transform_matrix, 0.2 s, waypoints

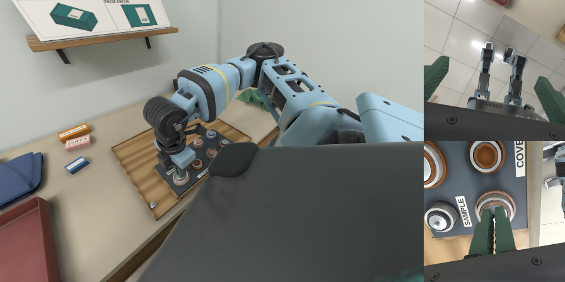R 386 -229 54, 1 1 -100, -98 17 -1, 5. L 342 123 320, 0 0 -100, 0 -100 0, 110. Base. Head -60 45. Camera 176 -69 437, 36 -61 -71, -86 -51 0
right matrix: -0.172 -0.985 0.013 0.386 -0.985 0.172 0.006 -0.229 -0.009 -0.012 -1.000 0.054; gripper: 0.005
left matrix: 1.000 0.000 0.002 0.342 0.000 -1.000 -0.001 0.123 0.002 0.001 -1.000 0.320; gripper: 0.110
base: 0.000 0.000 0.000
head: -1.039 0.790

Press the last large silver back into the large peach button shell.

right matrix: -0.173 -0.985 0.006 0.386 -0.985 0.173 0.008 -0.229 -0.009 -0.005 -1.000 0.048; gripper: 0.000
left matrix: 1.000 0.001 0.001 0.345 0.001 -1.000 0.000 0.122 0.001 0.000 -1.000 0.320
head: -1.039 0.788
